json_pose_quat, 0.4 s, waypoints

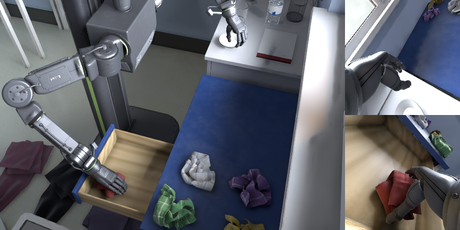R 139 -467 23, -1 0 -100, 100 -6 -1, 81, tips 12 -22 97, 18 101 97, 3 101 99, -10 101 95, -23 96 80. L 456 169 308, 0 0 -100, -87 50 0, 31, tips 12 -17 104, 17 -61 106, 3 -61 105, -10 -62 102, -23 -64 92. Base. Camera 606 -992 1217, -23 60 -77, 95 32 -3
{"right": {"position": [0.139, -0.467, 0.023], "rotation": [0.003, -0.726, -0.687, 0.001], "gripper": 0.081, "thumb": [0.012, -0.022, 0.097], "index": [0.018, 0.101, 0.097], "middle": [0.003, 0.101, 0.099], "ring": [-0.010, 0.101, 0.095], "little": [-0.023, 0.096, 0.080]}, "left": {"position": [0.456, 0.169, 0.308], "rotation": [0.002, 0.501, -0.866, 0.002], "gripper": 0.031, "thumb": [0.012, -0.017, 0.104], "index": [0.017, -0.061, 0.106], "middle": [0.003, -0.061, 0.105], "ring": [-0.010, -0.062, 0.102], "little": [-0.023, -0.064, 0.092]}, "base": [0.000, 0.000, 0.000]}

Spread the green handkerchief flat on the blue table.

{"right": {"position": [0.160, -0.489, 0.127], "rotation": [0.002, -0.712, -0.703, -0.001], "index": [0.018, 0.100, 0.097], "middle": [0.003, 0.101, 0.098], "ring": [-0.010, 0.102, 0.095], "little": [-0.024, 0.098, 0.077]}, "left": {"gripper": 0.032, "thumb": [0.013, -0.017, 0.104], "index": [0.017, -0.062, 0.106], "middle": [0.003, -0.062, 0.105], "ring": [-0.010, -0.061, 0.102]}}
